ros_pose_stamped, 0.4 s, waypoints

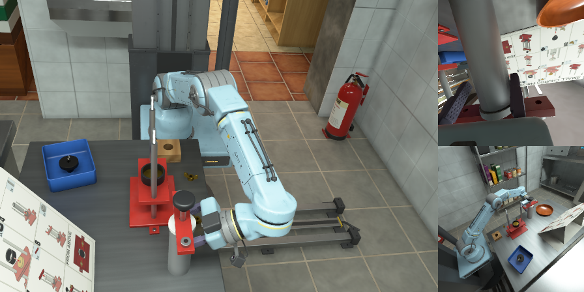R 707 -26 125, -1 -89 -46, 100 -1 0, 69. Camera 1186 -103 804, -74 19 -65, 16 98 11
pose: {position: {x: 0.7069, y: -0.0260, z: 0.1246}, orientation: {x: 0.608, y: 0.601, z: -0.367, w: 0.367}}
gripper: {position: 0.0687}

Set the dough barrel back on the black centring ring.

pose: {position: {x: 0.7063, y: -0.0293, z: 0.1240}, orientation: {x: 0.608, y: 0.601, z: -0.367, w: 0.366}}
